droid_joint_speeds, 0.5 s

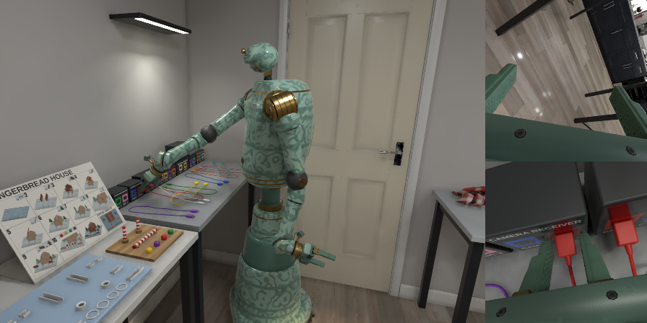R joints 55 2 -69 45 31 -78 -75, 630 -121 912, 57 -30 -76, -46 -89 0, 32. L joints -17 -3 13 39 3 -105 71, -166 320 691, -90 31 -32, -2 69 72, 110. Torso joints 461. Base. Camera 401 1371 1437, -18 -95 -26, -98 18 1

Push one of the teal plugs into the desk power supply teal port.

[-0.07, 0.10, 0.10, 0.37, 0.07, -0.34, 0.17, 0.71, 0.00, 0.00, 0.00, 0.00, 0.00, 0.00, 0.00, 0.00, 0.000, 0.000, 0.000, 0.000]
